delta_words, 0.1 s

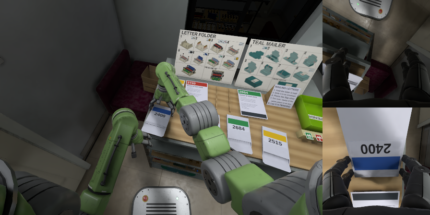R 5 682 461, -6 98 -20, -95 0 31, 115, tips 19 -66 147, 18 65 147, -18 65 147, -18 -66 147. L -124 657 239, -2 100 6, -98 0 -22, 126, tips 18 74 147, 18 -74 147, -18 -74 147, -18 74 147. Base. Head 0 55. Camera 721, 0 82 57, 100 0 0

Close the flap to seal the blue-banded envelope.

R left 2 up 5 near 6 tipnear 6 tipleft 2 close 15t500509501i500486502m500483503r500517503 L right 2 up 7 away 6 tipaway 4 tipright 2t500500500i500500500m500501500r500499500 B500500500
